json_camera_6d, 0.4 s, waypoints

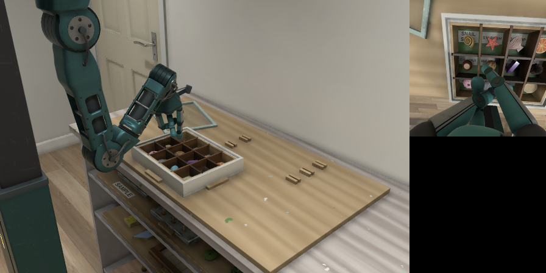R -105 -14 1339, 12 82 56, 21 54 -82, 34, tips 0 40 130, 16 9 162, 15 -9 108. Base. Camera 694, -1 -90 -45
{"arm": {"position": [-0.105, -0.014, 1.339], "rotation": [0.971, -0.219, 0.101, 0.206, 0.536, -0.819], "gripper": 0.034, "thumb": [0.000, 0.040, 0.130], "index": [0.016, 0.009, 0.162], "middle": [0.015, -0.009, 0.108]}, "base": [0.000, 0.000, 0.000]}

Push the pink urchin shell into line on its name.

{"arm": {"position": [-0.168, -0.011, 1.331], "rotation": [0.964, -0.239, -0.120, -0.037, 0.325, -0.945], "gripper": 0.034, "thumb": [0.000, 0.034, 0.135], "index": [0.016, 0.010, 0.162], "middle": [0.019, -0.011, 0.099]}, "base": [0.000, 0.000, 0.000]}
